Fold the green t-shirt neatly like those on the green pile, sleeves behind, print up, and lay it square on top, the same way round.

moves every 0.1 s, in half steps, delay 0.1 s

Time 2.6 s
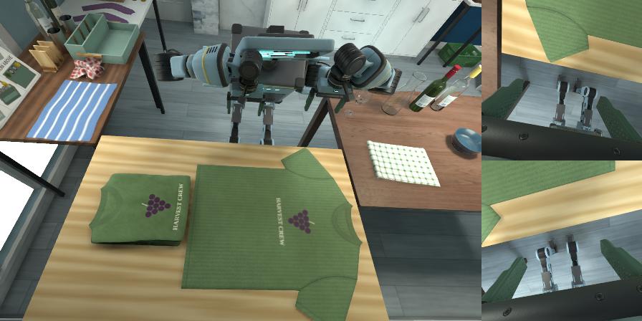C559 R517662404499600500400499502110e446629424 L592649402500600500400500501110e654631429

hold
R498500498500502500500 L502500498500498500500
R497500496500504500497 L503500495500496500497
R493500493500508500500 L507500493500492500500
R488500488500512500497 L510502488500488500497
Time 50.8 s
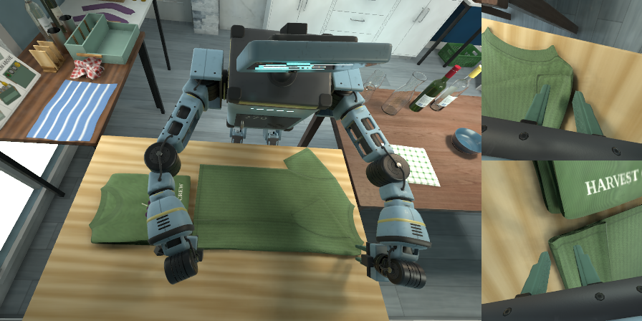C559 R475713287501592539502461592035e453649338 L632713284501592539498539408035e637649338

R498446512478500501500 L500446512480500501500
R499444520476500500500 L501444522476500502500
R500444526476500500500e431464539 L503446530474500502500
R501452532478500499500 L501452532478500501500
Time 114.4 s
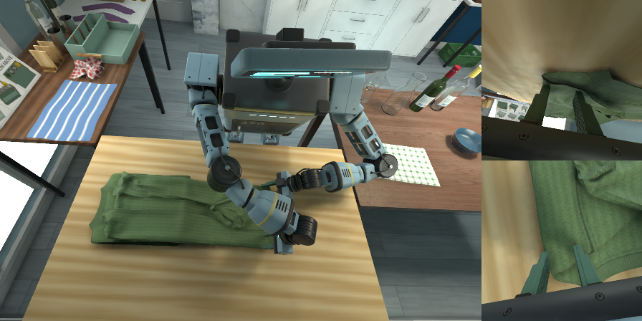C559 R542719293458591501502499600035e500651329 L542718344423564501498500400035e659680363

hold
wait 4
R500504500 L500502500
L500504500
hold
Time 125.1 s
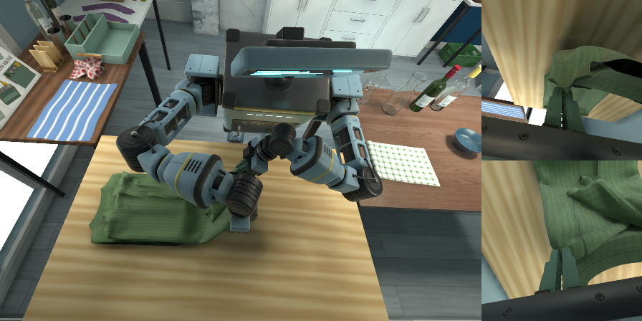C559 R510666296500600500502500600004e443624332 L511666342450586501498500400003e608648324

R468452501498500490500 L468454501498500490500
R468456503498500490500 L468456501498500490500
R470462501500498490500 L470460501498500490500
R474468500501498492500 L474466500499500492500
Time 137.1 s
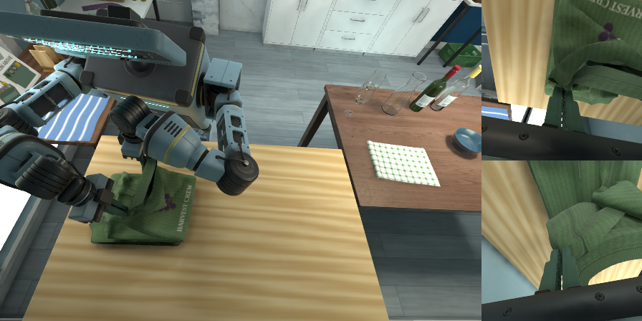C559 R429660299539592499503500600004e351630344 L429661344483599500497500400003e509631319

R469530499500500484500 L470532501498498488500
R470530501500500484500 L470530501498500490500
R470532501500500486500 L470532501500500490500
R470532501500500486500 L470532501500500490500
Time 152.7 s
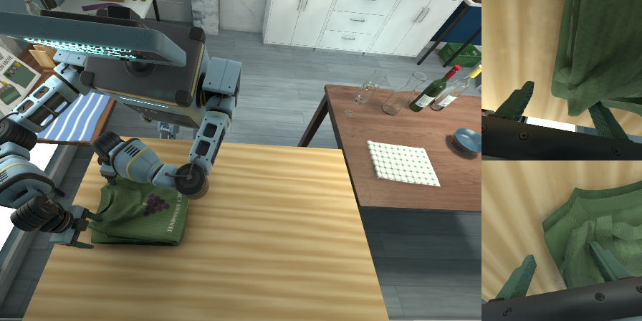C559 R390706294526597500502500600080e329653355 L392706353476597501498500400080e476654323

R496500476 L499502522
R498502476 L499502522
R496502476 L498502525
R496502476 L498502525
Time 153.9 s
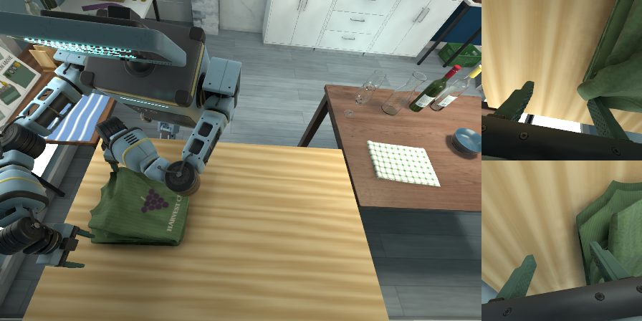C559 R389704280526596500502500600080e341651349 L391704367476597501498500400080e469654325

R493460505499500496500 L493460495
R493460509499500494500 L493460493
R494462511 L495462491
R492464515501500496500 L496464488
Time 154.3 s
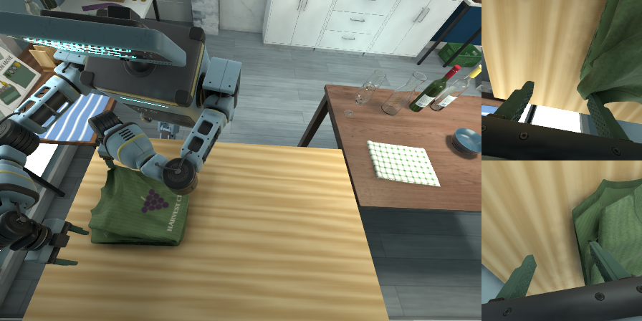C559 R388696281529596499502500600080e338648350 L390696366476597501498500400080e468650325

R493464519501500494500 L496464484
R491468522499500494500 L495468483
R493470523499500494500e472488514 L497470482
R495474523e474486514 L498474484
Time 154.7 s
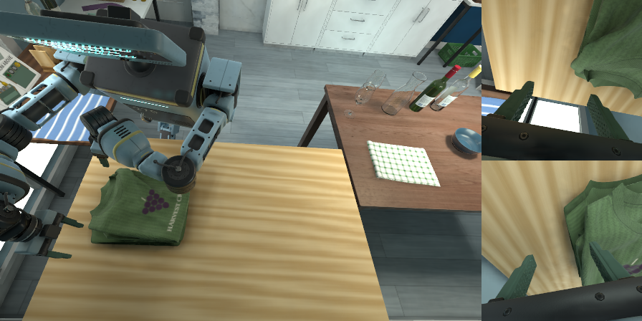C559 R386688285533594499502501600080e332646352 L389688362476597501498500400080e468646324

R495476521501500496500 L498478484
R495482519501500496500 L498482484
R495484517 L498482486
R496488515500500498500 L500488490
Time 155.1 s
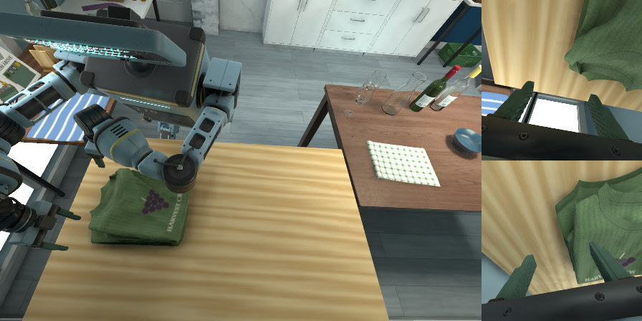C559 R385683290536593499502500600080e327644355 L388683359476597501498500400080e469643323

R498490512 L501492492
R499494508 L499494494
R499496504 L497496496
R498498502
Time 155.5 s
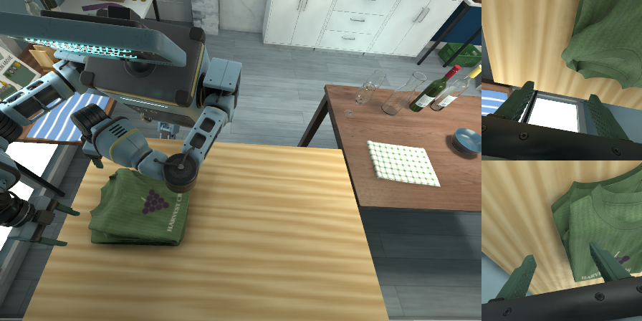C559 R384681292537593499502500600080e324643357 L388681357476597501498500400080e469642323

hold
hold
hold
R502502500 L506498497
R504502501500500500497 L513496494500502500500
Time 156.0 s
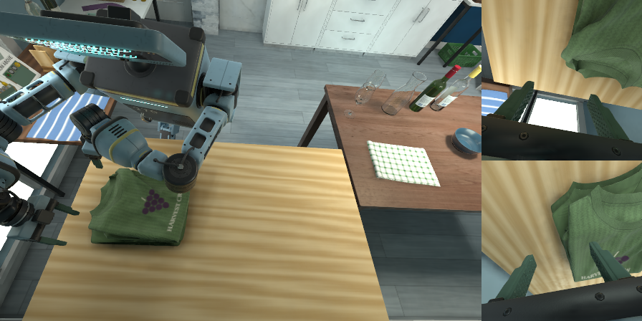C559 R384681292537593499502500600080e324643357 L388681357476597501498500400080e469642323

R507504505 L523494488500504498500
R509504509500500502500 L532492483498506498500
R510506511501500506497 L545488477498506498500
R514508512501500506493 L556484471499508496503
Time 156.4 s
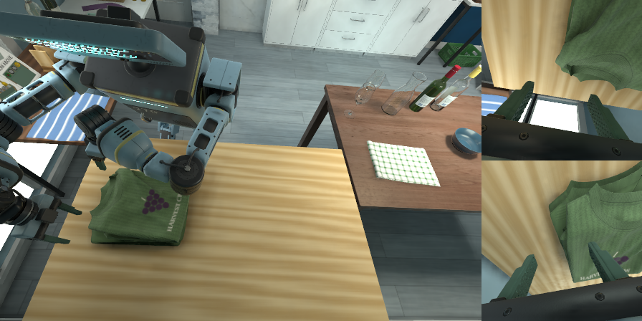C559 R386682293536593499502500600074e324644357 L394680354477597501494499400080e474641322

R518510513501500506500 L570480465499510494500
R519512515501500508495 L577478462497512496500
R519512517499500508500 L583480461497512496500e588486491
R519514517499500508496 L585480461497512494503
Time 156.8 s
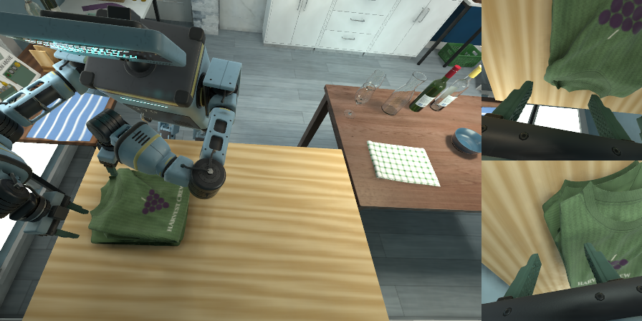C559 R389684297531595499502500600065e325644356 L409675347479598501487498401083e488640319

R519514515501500508500 L587480462499512492500
R519514515501500508495 L588482464499514494500
R518516513500500510500 L586486467497514494500
R518516513500500510496 L588486468497512494500
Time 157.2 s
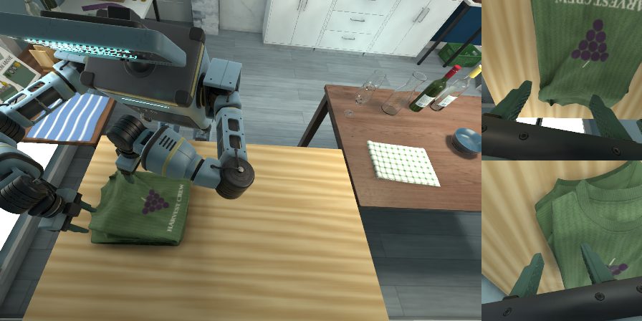C559 R393687300525597499502500600056e327644355 L429671338483599501477497403086e507638319

R516516514501500508500 L589488472497512494500
R516518514501500508495 L589492474497512494504
R516518512501500508500 L587494476499512494500e584496532
R516518510499500508497 L590496480499514494503
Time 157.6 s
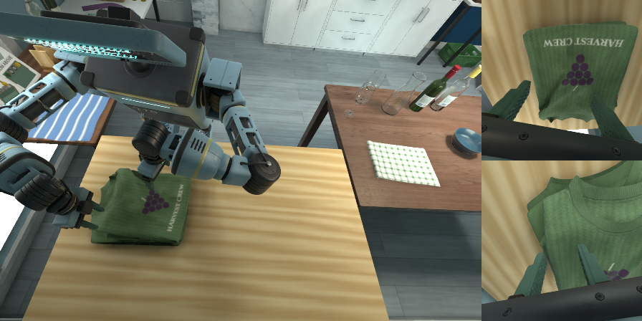C559 R397691303518598499502500600047e329644354 L448669332488599500468496405090e526638324

R516518510499500508500 L590500482497518494500
R516520510502500510500 L590502482499520496503
R516520510502500510500 L590500482499520496500
R518524509500500510500 L591500484497522496503
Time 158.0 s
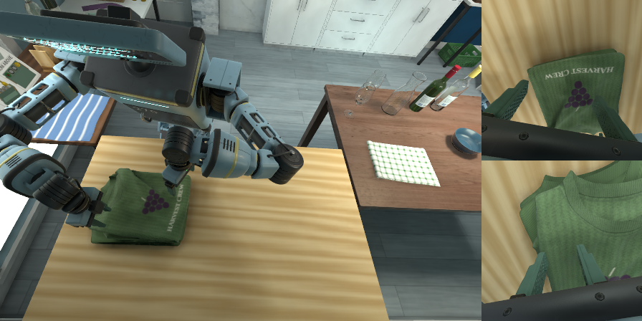C559 R401695305511599500502500600044e333645352 L468669328491600501455497411096e544638333

R515524508500500510500 L591500486497522496500
R513524508501500508496 L591500486499522496500e563494565
R511522504501500508500 L593500486499522496500e559490570
R507522503499500508500 L593500486497522496505
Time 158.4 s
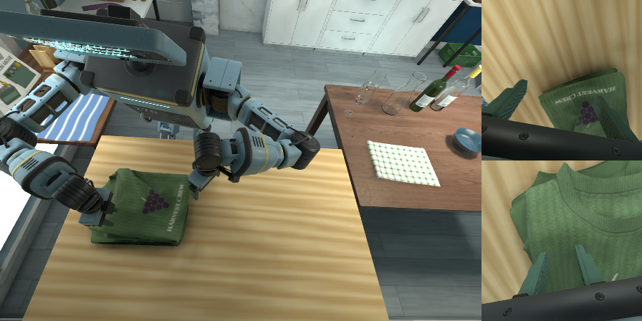C559 R404700307504600500502500600040e337646350 L489669325494600501441497420099e560639347

R505520503499500506500 L593500486497522496500
R500518502501500504500 L593500488499522496503
R500516500 L592500490499522496500
R500514500 L590500490497522496500
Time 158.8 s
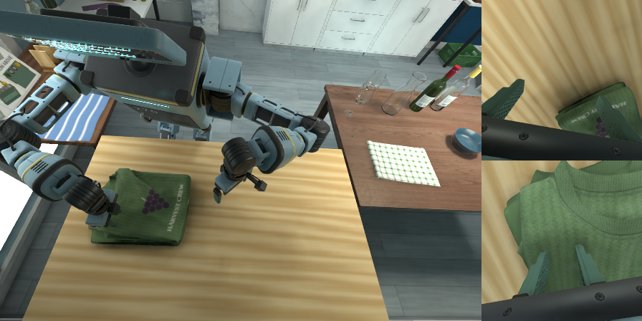C559 R404705307500600500502500600040e340647349 L510669323497600501428498431107e571637363

R500512500 L580500492497518496500
R500512500 L568500496499516496503
R500510498 L554500496499514496500
R500506498 L542500496498510498500
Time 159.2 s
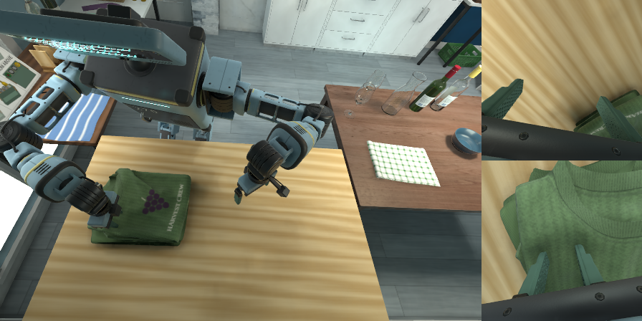C559 R405707307500600500502500600040e340648349 L526669322499600501419500441110e576635376

R500504500 L530500497498506498500
L518500499
L508500499500502500500
L502500500
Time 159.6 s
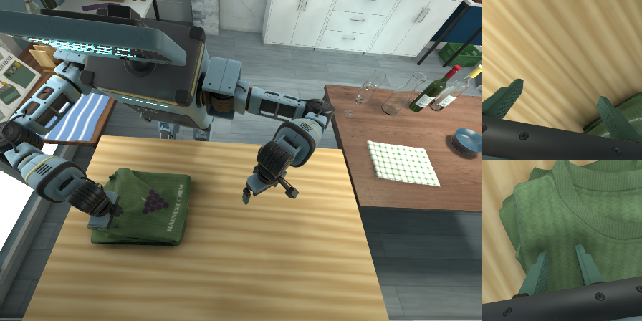C559 R405708307500600500502500600040e340649349 L532669321500600500417500444110e577634380

hold
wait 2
R500502498
R499502494
R501502492
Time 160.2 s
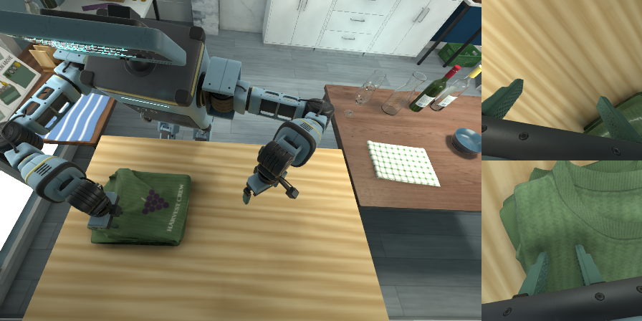C559 R404708307500600500502500600040e340649349 L532669321500600500417500445110e577634381

R500502490
R500502486
R498500486
R498500486
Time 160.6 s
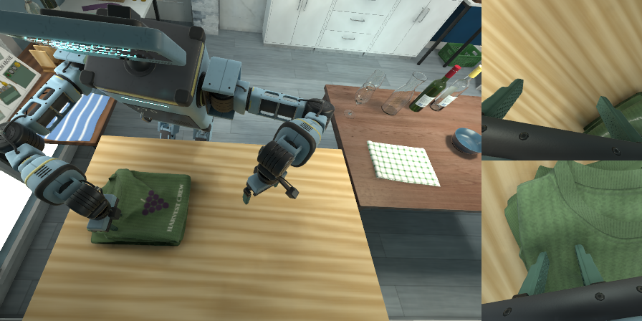C559 R405708304500600500502500600040e341649348 L532669321500600500417500445110e577634381

R500500486
R500502488
R500502488
R500502490
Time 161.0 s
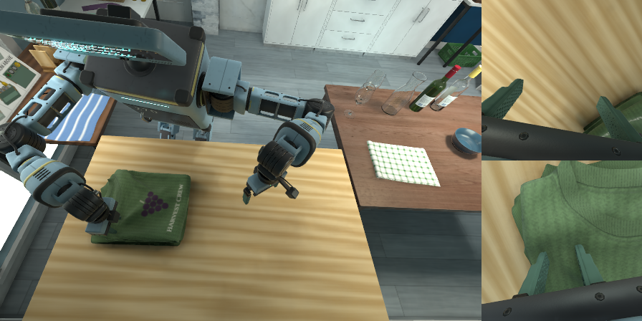C559 R404708302500600500502500600040e343649348 L532669321500600500417500445110e577634381

R499500494
R499500496
hold
hold
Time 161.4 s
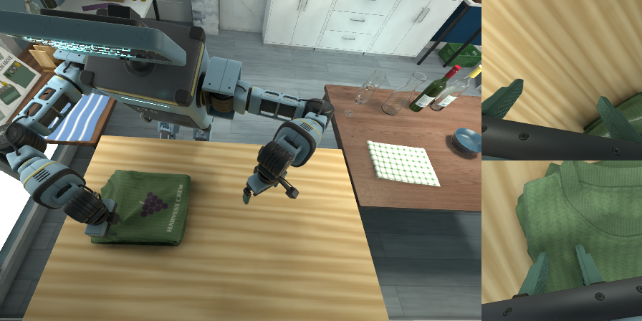C559 R404708301500600500502500600040e344648347 L532669321500600500417500445110e577634381

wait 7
R500496500
R500490500
R500482498
R500474500500500500503
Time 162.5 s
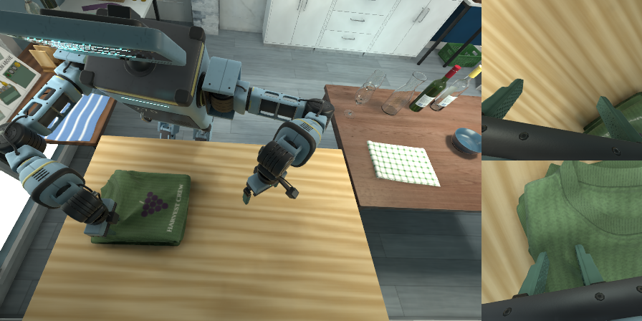C559 R404706301500600500502500600040e344648347 L532669321500600500417500445110e577634381

R500462500500500498500
R500454500499500496513
R494450503499500492500
R491450505500500488510
